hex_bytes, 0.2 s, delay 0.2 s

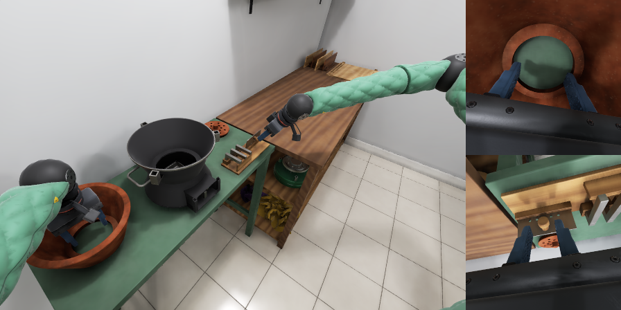R 157 507 714, -43 84 32, -59 0 -80, 36. L -366 556 295, 0 100 0, -61 0 -79, 68. Base. Camera 595, 4 66 75, 100 -6 0

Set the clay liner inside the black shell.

80380182F7F67F9806AC3800800800800800800611800800800
